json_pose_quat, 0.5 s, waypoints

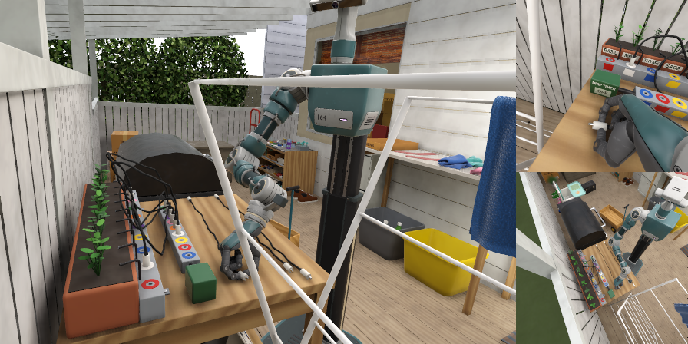R 562 61 -5, 20 40 -90, 88 -47 -1, 1, tips 18 35 105, 24 57 107, 7 44 68, -10 40 61, -21 39 55. Base. Camera 1053 484 421, -76 -61 -25, -64 77 6
{"arm": {"position": [0.562, 0.061, -0.005], "rotation": [0.122, -0.835, -0.501, -0.192], "gripper": 0.001, "thumb": [0.018, 0.035, 0.105], "index": [0.024, 0.057, 0.107], "middle": [0.007, 0.044, 0.068], "ring": [-0.010, 0.040, 0.061], "little": [-0.021, 0.039, 0.055]}, "base": [0.000, 0.000, 0.000]}

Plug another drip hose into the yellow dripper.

{"arm": {"position": [0.561, 0.059, 0.023], "rotation": [0.107, -0.831, -0.514, -0.185], "gripper": 0.000, "thumb": [0.020, 0.046, 0.100], "index": [0.021, 0.047, 0.101], "middle": [0.007, 0.044, 0.064], "ring": [-0.010, 0.041, 0.057], "little": [-0.021, 0.041, 0.052]}}
